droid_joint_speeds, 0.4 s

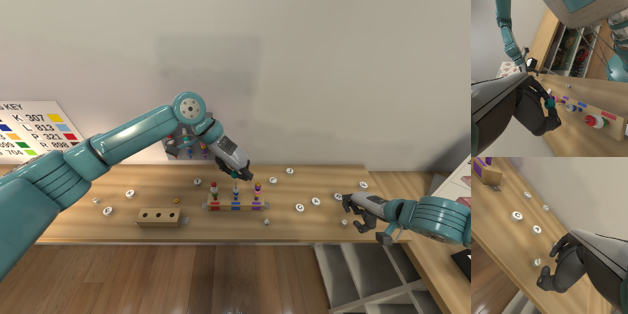R joints 26 83 -53 125 34 -41 53, 393 -345 31, 0 0 -100, 99 17 0, 14, tips 17 26 106, 17 68 108, 7 44 74. L joints 74 21 -67 87 95 -75 -64, 461 -1 150, 18 -10 -98, 49 87 0, 7, tips 18 -31 106, 18 -62 108, 7 -45 63. Torso joints 350. Base. Head 0 45. Camera 135 0 549, 71 0 -71, 0 -100 0

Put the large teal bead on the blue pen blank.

[0.00, 0.00, 0.00, 0.00, 0.00, 0.00, 0.00, 0.85, 0.000, 0.000, 0.000, 0.000, 0.000, 0.000, 0.000, 0.000, 0.000, 0.00, -0.01, 0.00, 0.01, -0.01, 0.01, 0.01, 1.00, 0.000, 0.000, 0.000, 0.000, 0.000, 0.000, 0.000, 0.000, 0.000, 0.000, 0.000, 0.000, 0.000, 0.00, 0.00]
